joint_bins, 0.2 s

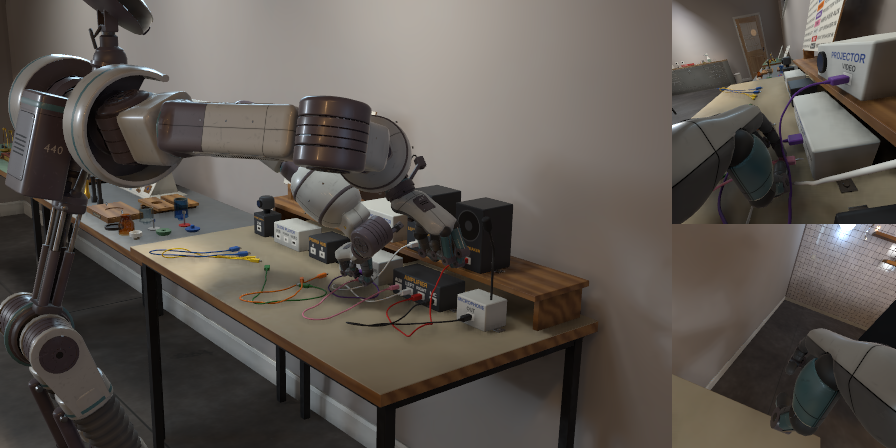R joints 127 76 -126 122 -129 94 -36, 579 -513 1037, 25 0 -97, -1 -100 0, 20, tips 24 30 133, 25 86 135, 9 54 93. L joints 98 0 -124 67 -112 97 1, 763 15 819, 37 19 -91, 17 -98 -13, 0, tips 21 -44 133, 28 -70 137, 9 -56 78. Torso joints 525. Base. Camera -589 -1731 1571, 57 78 -26, 81 -59 0

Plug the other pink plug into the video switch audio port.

128 128 128 128 128 128 128 43 128 128 128 128 128 128 128 128 128 127 126 127 124 125 127 133 0 128 128 128 128 128 128 128 128 128 128 128 128 128
